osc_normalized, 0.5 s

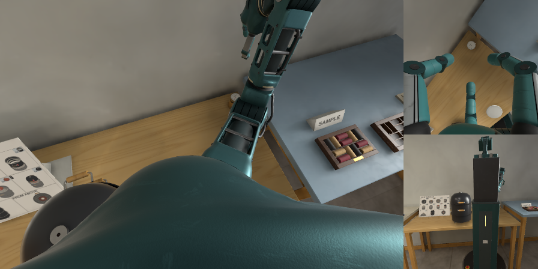R 558 -253 396, 29 -15 -94, -91 -33 -23, 64, tips 0 -40 152, 35 20 152, -34 20 152. Base. Camera 92 -11 776, 44 -8 -89, -17 -99 0

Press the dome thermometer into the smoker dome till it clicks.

[0.140, -0.036, -0.667, 0.169, 0.101, -0.304, 0.13, 0.000, 0.000, 0.000, 0.000, 0.000, 0.000, 0.000, 0.000, 0.000, 0.000, 0.000, 0.000]
